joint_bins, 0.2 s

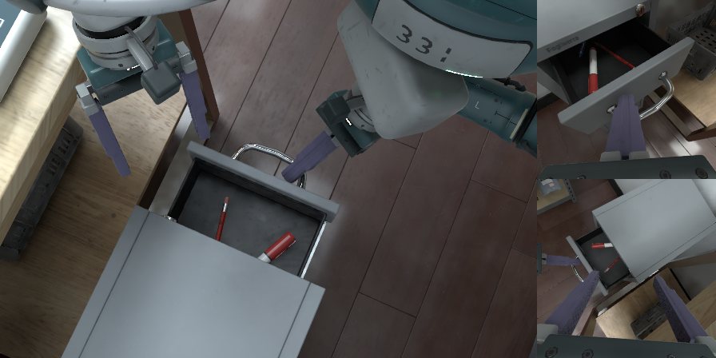R joints -36 90 40 143 -95 67 1, 279 -217 310, 35 27 -90, 78 -62 12, 80. L joints 13 9 -98 92 -38 -66 -100, 200 -95 64, 65 -39 -65, -52 -86 0, 0. Torso joints 399. Camera 388 -40 965, -18 -9 -98, -40 91 -1

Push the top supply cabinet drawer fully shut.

128 128 128 128 128 128 128 255 145 127 139 118 147 144 122 1 128
